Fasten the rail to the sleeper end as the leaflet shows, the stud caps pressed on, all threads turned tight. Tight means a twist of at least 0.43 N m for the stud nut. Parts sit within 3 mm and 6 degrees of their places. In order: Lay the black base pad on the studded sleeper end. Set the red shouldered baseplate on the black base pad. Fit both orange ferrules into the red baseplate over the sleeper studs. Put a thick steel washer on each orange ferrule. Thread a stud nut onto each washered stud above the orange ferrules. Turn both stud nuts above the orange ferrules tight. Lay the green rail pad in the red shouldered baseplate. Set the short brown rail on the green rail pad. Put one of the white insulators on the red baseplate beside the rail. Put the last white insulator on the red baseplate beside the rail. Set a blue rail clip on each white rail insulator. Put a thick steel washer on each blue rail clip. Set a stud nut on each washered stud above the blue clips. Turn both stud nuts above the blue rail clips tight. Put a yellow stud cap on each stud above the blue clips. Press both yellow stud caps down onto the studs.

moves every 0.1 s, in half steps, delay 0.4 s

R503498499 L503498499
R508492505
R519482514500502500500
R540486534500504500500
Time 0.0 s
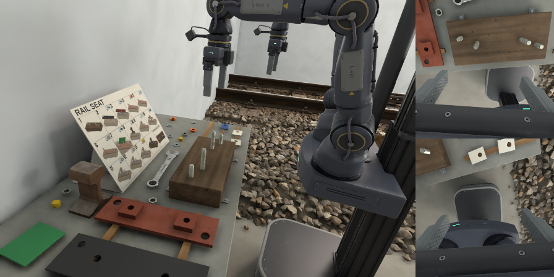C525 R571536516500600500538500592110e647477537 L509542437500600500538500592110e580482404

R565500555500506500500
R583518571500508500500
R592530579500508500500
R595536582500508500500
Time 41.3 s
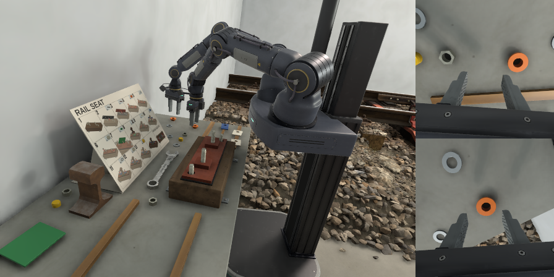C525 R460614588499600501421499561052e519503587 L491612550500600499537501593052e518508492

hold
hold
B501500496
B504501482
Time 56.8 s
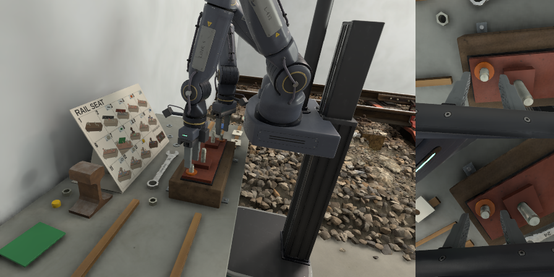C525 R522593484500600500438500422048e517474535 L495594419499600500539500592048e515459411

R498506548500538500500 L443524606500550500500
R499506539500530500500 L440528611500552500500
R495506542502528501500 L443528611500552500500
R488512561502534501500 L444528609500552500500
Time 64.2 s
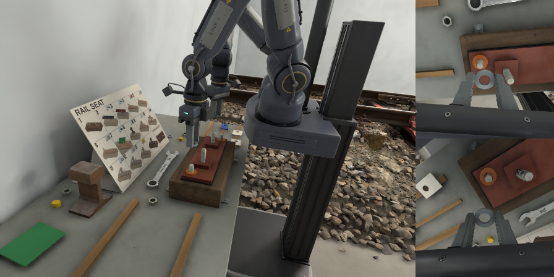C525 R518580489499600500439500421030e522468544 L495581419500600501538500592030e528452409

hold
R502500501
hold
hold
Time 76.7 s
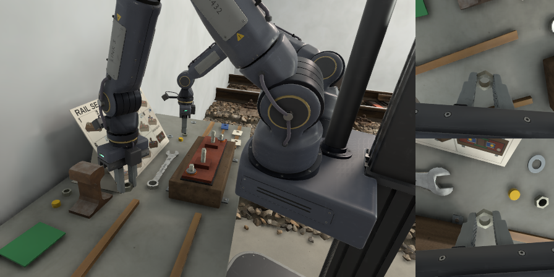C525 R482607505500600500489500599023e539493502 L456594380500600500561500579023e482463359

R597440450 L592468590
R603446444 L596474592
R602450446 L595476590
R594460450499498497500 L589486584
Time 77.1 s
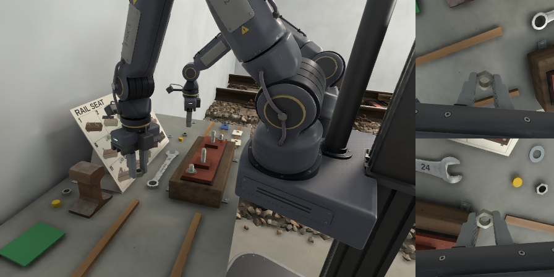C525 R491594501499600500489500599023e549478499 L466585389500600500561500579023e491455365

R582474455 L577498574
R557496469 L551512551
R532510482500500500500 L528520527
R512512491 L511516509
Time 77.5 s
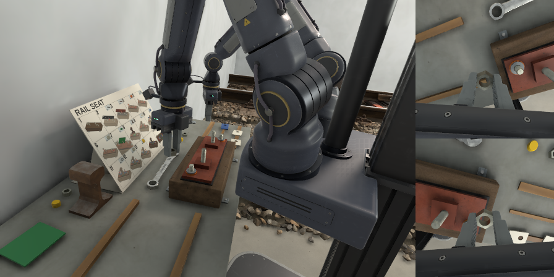C525 R512583489499600500488500599023e562462494 L486580409500600500561500579023e500451378

hold
hold
hold
hold
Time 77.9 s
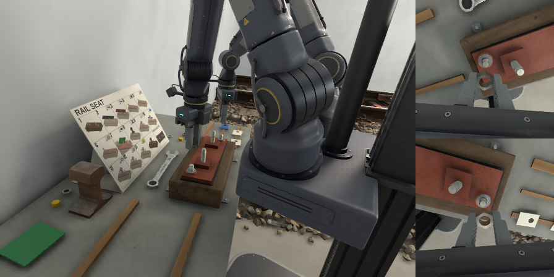C525 R522583484500600500487500599023e565459492 L496583418500600500561500579023e502452388

hold
L499500497
hold
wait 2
R501520498 L499520497
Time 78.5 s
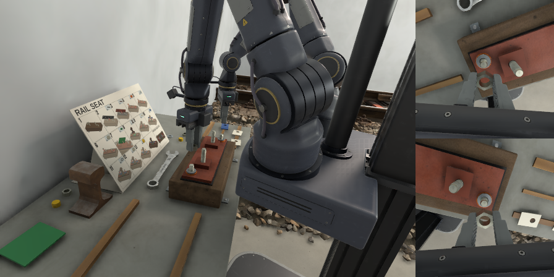C525 R522583484500600500487500599023e565459492 L496583418500600500561500579023e502452388

R502542497 L499542497
R499556497 L498556499
R499554497 L500556500
R501544498 L501544498
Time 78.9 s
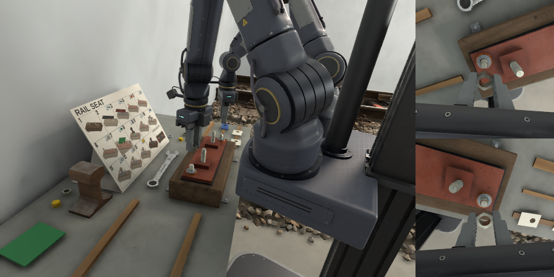C525 R522585484500600500487500599023e563460492 L495584418500600500561500579023e502453389

R503530499e479522508 L502530497
R501522498e486518508 L502522497
R501518498499500502500e486516503 L503520499
R501512498e488508500 L501512498
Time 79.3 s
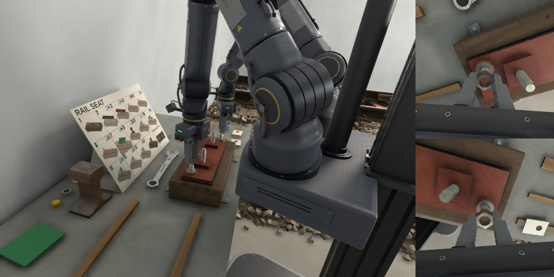C525 R522596484500600500487500599023e554466492 L495596418500600500561500579023e499461400

Re494504501
hold
hold
R501500498500514500500 L501500498500514500500
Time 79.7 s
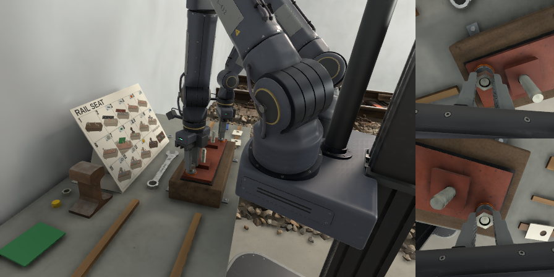C525 R522600484500600500487500599023e551469493 L495600418500600500561500579023e498464404

R503500499500532500500 L501498498500532500500
R503500499500562500500 L501498498500562500500
R501500498500590500500 L501498498499590502500
R501500498500602500500 L499498497499602502500
R501500498500604500500 L499498497500604500500e467508470
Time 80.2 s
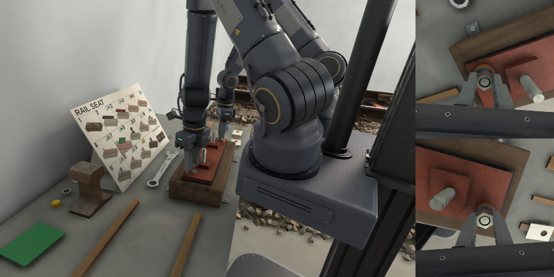C525 R522600484500600500494500600023e550468492 L495600418500600500566500575023e497464404

R501500498500606500500 L499498497500604500500
R501500498500604500500 L499498497499602502500
R501500498499604502500 L499500497499604502500
R501500498497602501500 L499500497500604500500
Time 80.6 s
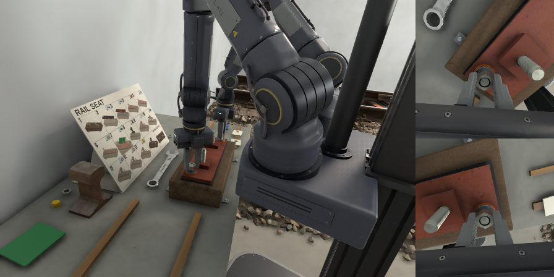C525 R522600484500600500555500584023e546466485 L495600418500600500598500520023e493465400

R501500498497606501500 L499500497500606500500
R501500498499604502500 L499500497499604502500
R501500498500604500500 L499500497499604502500
R501500498500604500500e488502481 L499498497499604502500
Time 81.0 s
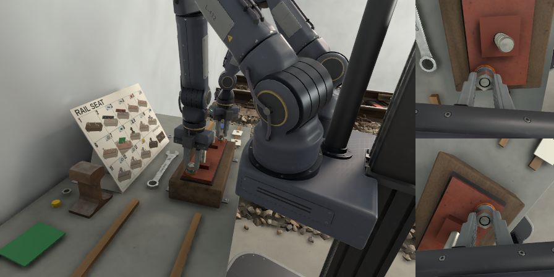C525 R522600484500600500597500522023e543466479 L495600418500600500585500447023e486467394

R501500498500606500500 L499498497499606502500
R501500498499606502500 L499498497499606502500
R501500498499606502500 L498500499500606500500
R501500498500604500500 L498500499499604502500
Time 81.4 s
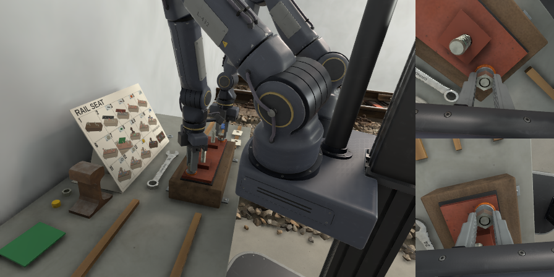C525 R522600484500600500586500449023e540466473 L495600418500600500524500403023e481470389

R501500498500604500500 L498500499499606502500
R501500498499598502500 L498500499500600500500
R501500498499562502500 L498498499500562500500
R501500498500524500500 L498498499499524502500
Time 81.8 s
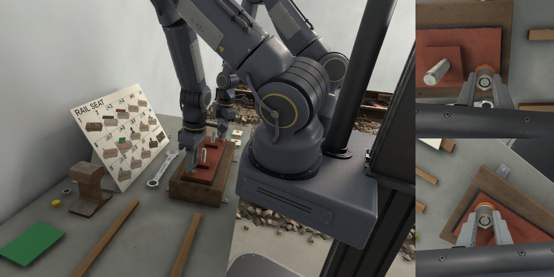C525 R522600484500600500526500403023e537466468 L495600418500600500451500413023e477473385

hold
hold
L501498498500500500500
hold
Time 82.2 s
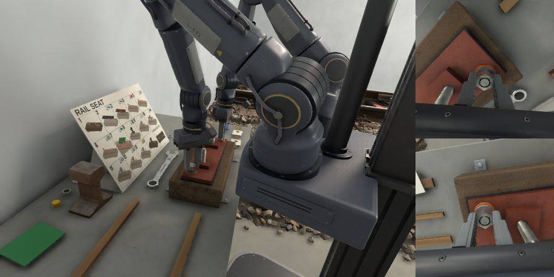C525 R522600484500600500470500405023e535467463 L495600418500600500411500454023e475474383

hold
hold
R501500498499498502510 L501498498500496500510
R501500498499492502500 L498498499499490502500
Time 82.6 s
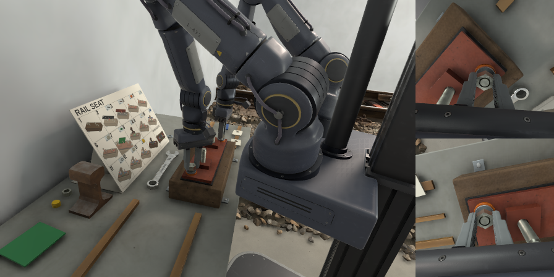C525 R522600484500600500470500405023e535467463 L495600418500600500411500455023e475474383

R501500498500472500500 L498498499499470502500
R501500498500450500500 L500498500500446500500
R500500500500422500500 L503500499500420500500
R502500501500400500500 L503500499500400500500
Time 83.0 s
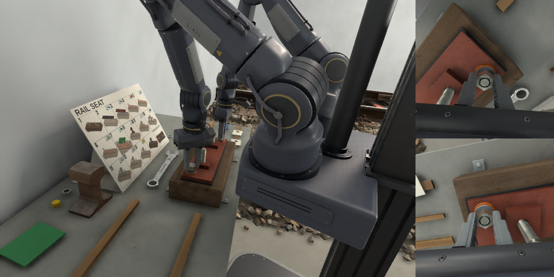C525 R522600484499600500472500404023e536466464 L495600418500600500412500453024e475474383

R501498498500392500500 L503498499502392501500
R501498498500392500500 L503498499500390500500
R503498499500390500500 L503500499500388500500
R502500501500390500500 L501500498500390500500
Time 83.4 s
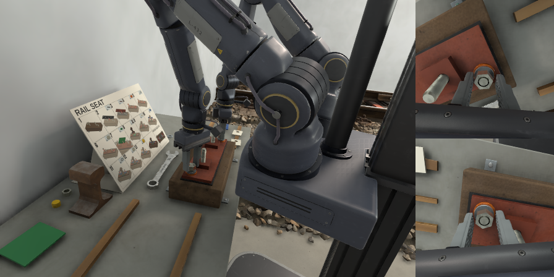C525 R522600483500600500525500403033e537466468 L495600418500600500449500414033e478473385

R502500501500390500500 L501500498500390500500
R501498498502392501500 L503498499500390500500e521490523
R501498498502392501500 L503498499499390502500
R501498498500390500500e519504538 L502500497499390502500
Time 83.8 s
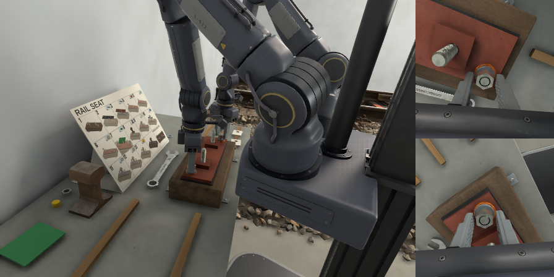C525 R522600483500600500587500451033e540466474 L495600418500600500526500403033e482470390

R502500501500390500500 L501500498500390500500
R502500501500392500500 L503500499500390500500
R502498497500390500500 L503498499500390500500
R501498498502390501500 L503498499500390500500
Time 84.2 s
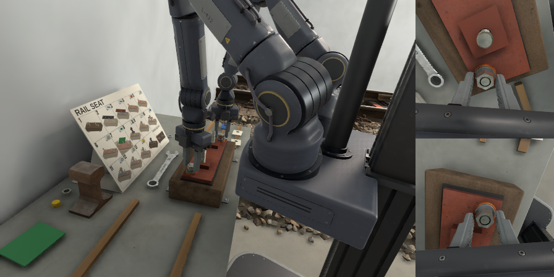C525 R522600483500600500596500529033e543466480 L495600418500600500588500452033e488467396

R503498499502392501500 L501498498502392501500
R503500499500390500500 L501500498502390501500
R501500498500390500500 L501500498500390500500
R500500500502388501500 L500500500500388500500
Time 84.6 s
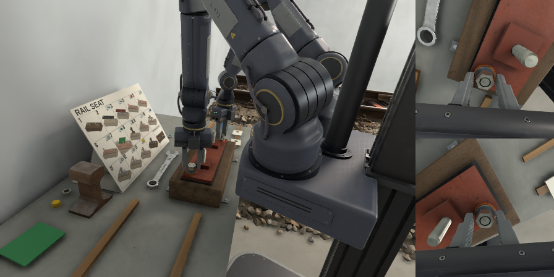C525 R522600483499600500546501589033e547467487 L495600418500600500596500529033e494465401

R501498498502388501500 L501500498500390500500
R501498498500392500500 L503498499500392500500
R501498498501392498500 L501498498500390500500
R501500498502390501500 L501498498500392500500
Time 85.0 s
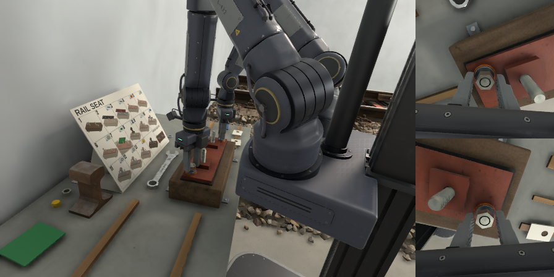C525 R522600484499600500467500595033e552470495 L495600418500600500544500590033e499464406

R501500498502390501500 L501500498502392501500
R503498499500392500500 L501500498502392501500
R501498498500390500500 L501500498500390500500
R501500498502390501500 L501498498500392500500
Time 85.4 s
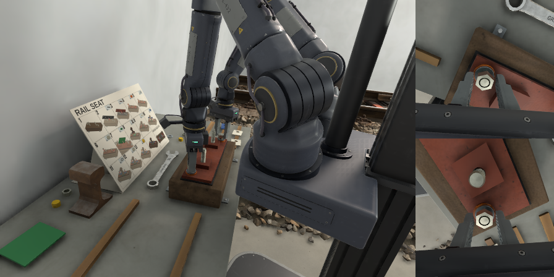C525 R522600484500600500409500542033e556473501 L495600418500600499466500594033e503464409

R501500498502388501500e517522525 L501498498500390500500e513502510
R501498498500390500500 L501498498502390501500
R501498498500390500500 L501500498502392501500
R501498498500396500467 L501500498500398500467
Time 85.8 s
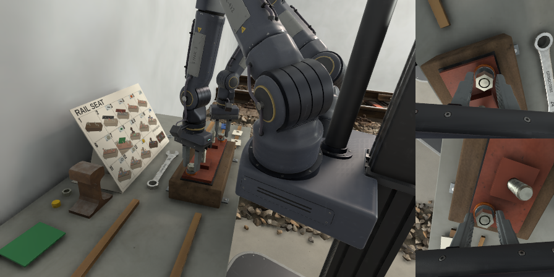C525 R522600484500600500407500464033e559476507 L495600418500600500409500541033e506464412

R502500497500436500500 L501500498500438500500
R501500498
hold
R501498498502506501500 L499498497500506500500
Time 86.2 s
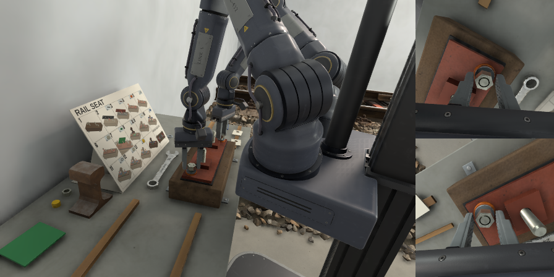C525 R522600484500600500459500409033e563480511 L495600418500600500406500465033e509465414

R501498498502526501500 L499498497500526500500
R501498498500550500500 L499498497500550500500
R501498498500578500500 L499498497500578500500
R501498498500600500500 L499498497500600500500
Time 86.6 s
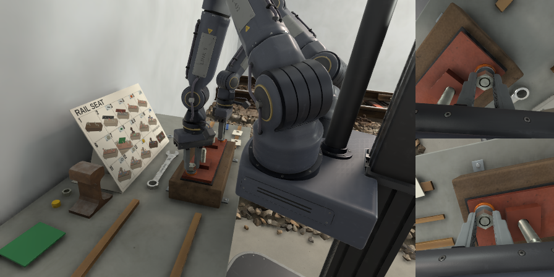C525 R522600483500600500468500405023e563480511 L495600418500600500410500457023e510465415

R501498498500608500500 L499498497500608500500
R501498498500608500500e490490486 L499498497500610500500
R501498498498610499500 L499498497500612500500
R501498498498612499500 L499498497500612500500
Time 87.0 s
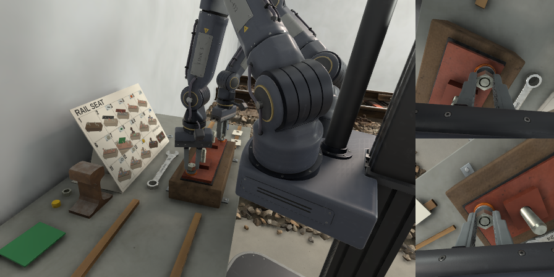C525 R522600483499600500424500435023e561478508 L495600418500600500400500507023e507464413

R501498498500610500500 L499498497500612500500
R501498498500610500500 L499498497500612500500
R501498498500610500500 L499498497500610500500
R501498498500610500500 L499498497500610500500
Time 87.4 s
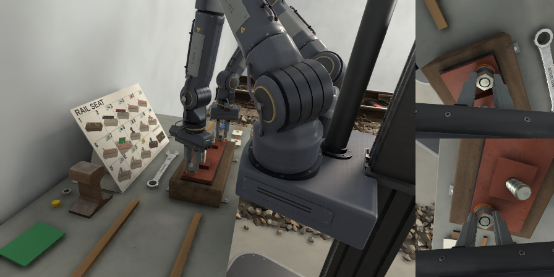C525 R522601483500600500400500509023e558475505 L495600418500600500435500576023e504464410

R501498498500610500500 L499498497500612500500
R501498498499610502500 L499498497499612502500
R501498498499608502500 L499498497499610502500e477502481
R501498498500610500500 L499498497500612500500
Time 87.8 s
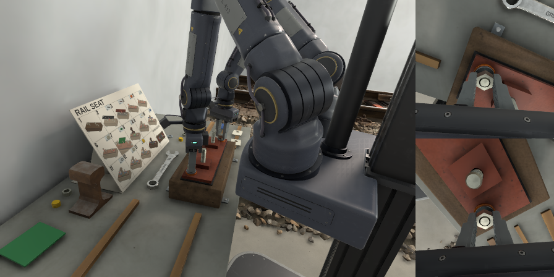C525 R522601483500600500437500578023e554471498 L495600418500600500510500599023e501464407

R501498498500610500500 L499498497500612500500
R501498498499610502500 L499498497499608502500
R501498498499610502500 L499498497499610502500
R501498498497610501500 L499498497499610502500
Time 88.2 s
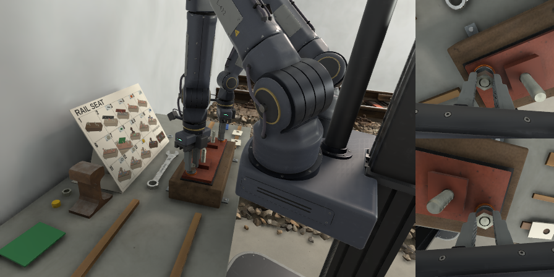C525 R522601484500600500513500599023e549468490 L495601418500600500580500560023e496465403

R501498498497608501500 L499498497499608502500
R501498498499610502500 L499498497499610502500
R501498498500610500500 L499498497499610502500
R501498498500610500500 L499498497499610502500
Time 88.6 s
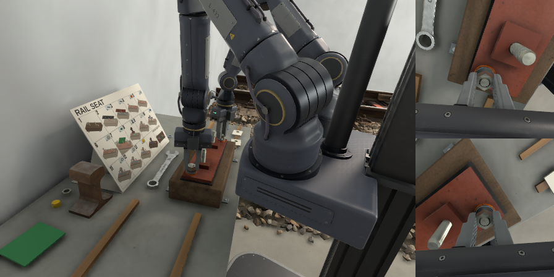C525 R522601484500600500581500559023e545467483 L495601418500600500599500485023e490466398

R501498498499608502500 L499498497499610502500
R501498498499610502500e490500482 L499498497500610500500
R501498498500608500500 L499498497500608500500
R501498498499608502500 L499498497499608502500
